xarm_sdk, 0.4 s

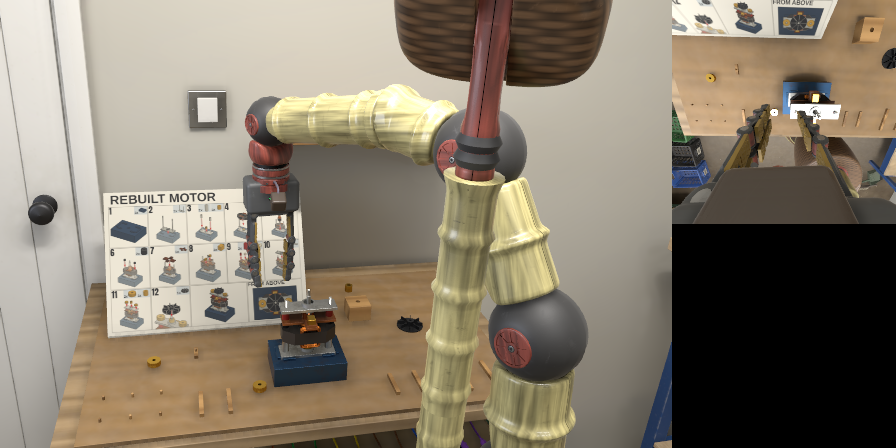R 549 165 225, -1 -1 -100, -15 -99 1, 43. Base. Camera -439 520 766, 83 -40 -39, -42 -91 5
arm.set_servo_cartesian([549.3, 165.1, 224.9, 179.3, 0.4, -8.4])
arm.set_gripper_position(278)
base.move(0.0, 0.0, 0.0)

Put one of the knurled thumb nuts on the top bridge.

arm.set_servo_cartesian([587.5, 259.9, 161.0, 179.9, 0.3, -1.9])
base.move(-0.1, -0.1, 0.0)
